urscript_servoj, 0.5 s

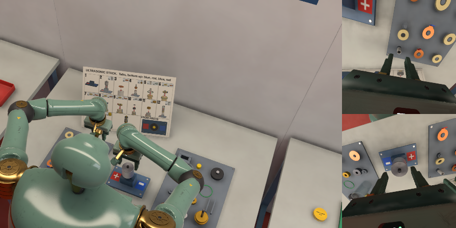R joints 67 13 -73 101 110 -130 129, 406 -5 149, -1 1 -100, 2 100 1, 62. L joints 84 33 -98 86 107 -90 82, 515 177 97, 0 1 -100, 0 100 1, 32. Torso joints 337. Base. Camera -391 -360 1641, 59 15 -79, 33 -94 7
servoj([1.1736, 0.2193, -1.2807, 1.7653, 1.9230, -2.2678, 2.2552]) # right
rq_move(112) # right
servoj([1.4733, 0.5735, -1.7049, 1.5023, 1.8617, -1.5699, 1.4290]) # left
rq_move(181) # left
set_torso([0.337])
set_base([0.000, 0.000, 0.0000])

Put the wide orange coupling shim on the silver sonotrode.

servoj([1.1439, 0.4268, -1.2615, 1.9907, 1.9759, -2.2821, 2.2840]) # right
servoj([1.4766, 0.5749, -1.7047, 1.5060, 1.8638, -1.5722, 1.4318]) # left
set_torso([0.336])
set_base([0.000, 0.000, -0.0006])
